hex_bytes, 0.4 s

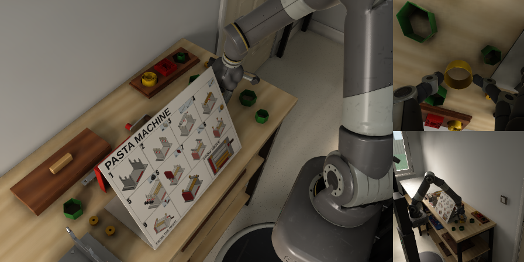R 118 859 812, -13 99 10, -38 4 -93, 57, tips 0 -42 176, 30 120 161, 0 38 178, -30 122 160. Base. Camera 915, 4 79 61, 100 -5 0

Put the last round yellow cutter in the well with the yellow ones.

65D7E46487E880A7A6B978008008008007EC80E8008008008007CD823800800800
